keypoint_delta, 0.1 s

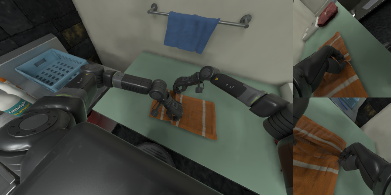R 201 532 396, 0 100 0, -89 0 46, 0, tips 18 46 121, 22 59 126, 4 50 122, -12 52 122, -28 54 109. L 137 535 216, 0 100 0, -94 0 35, 1, tips 17 -43 122, 22 -59 126, 4 -58 126, -12 -52 121, -28 -54 109. Base. Head 26 54. Camera 576, -1 83 55, 100 2 0

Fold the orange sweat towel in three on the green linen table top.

R515481493504500498496500502t501520490i498482493m500499499r500499500l500499500 L517481492504500498496500502t501479490i498518493m500508496r500500500l500500500 B500500500
